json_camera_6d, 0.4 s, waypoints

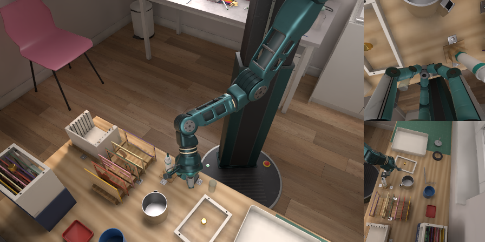R 24 214 981, 1 65 76, -14 -75 64, 15, tips 0 -16 151, 13 8 151, -14 8 150. Base. Camera 959, 0 -65 -76
{"arm": {"position": [0.024, 0.214, 0.981], "rotation": [-0.990, 0.115, -0.086, -0.143, -0.755, 0.640], "gripper": 0.015, "thumb": [0.000, -0.016, 0.151], "index": [0.013, 0.008, 0.151], "middle": [-0.014, 0.008, 0.150]}, "base": [0.000, 0.000, 0.000]}

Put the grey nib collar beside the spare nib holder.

{"arm": {"position": [0.040, 0.254, 1.008], "rotation": [-0.991, -0.101, 0.092, 0.137, -0.752, 0.645], "gripper": 0.000, "thumb": [0.000, 0.007, 0.137], "index": [-0.016, -0.009, 0.128], "middle": [0.013, -0.008, 0.130]}, "base": [0.000, 0.000, 0.000]}
